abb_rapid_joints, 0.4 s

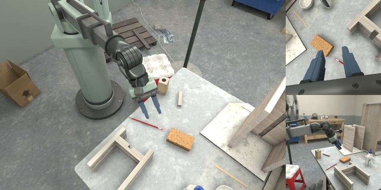R joints -31 101 79 117 3 -66 -161, 735 428 206, 47 34 -82, 27 -94 -23, 38. Camera 1080 372 796, -58 3 -81, 5 100 0
MoveAbsJ [-31.3,101.1,78.6,117.2,2.7,-66.0,-161.0], vmax, fine, tool0;
g_MoveTo 37.6;

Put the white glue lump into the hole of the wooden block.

MoveAbsJ [-40.4,97.0,53.1,90.7,-1.1,-53.6,-161.7], vmax, fine, tool0;
